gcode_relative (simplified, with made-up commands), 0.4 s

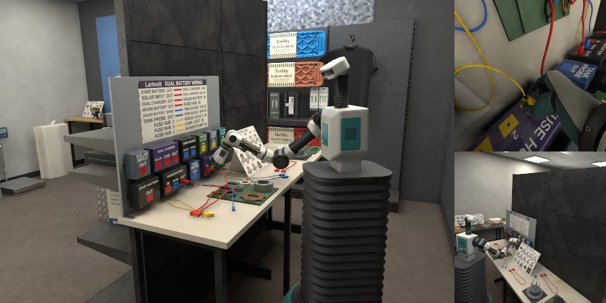R 613 -404 924, 37 -61 -70, 39 79 -47, 10, tips 16 29 124, 16 66 125, 6 44 72, -10 40 64, -22 39 58. Base. Camera 627 1579 1453, -4 -98 -21, -100 5 -2

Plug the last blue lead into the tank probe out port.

G91 G1 X-26.5 Y22.9 Z30.1 A0.5 B0.2 C-0.5 S14.7
M100 (thumb) -0.4 -3.8 0.5
M100 (index) -0.5 2.4 0.5
M100 (middle) 0.0 -0.1 1.5
M100 (ring) 0.1 0.0 1.5
M100 (little) 0.7 -0.1 1.2
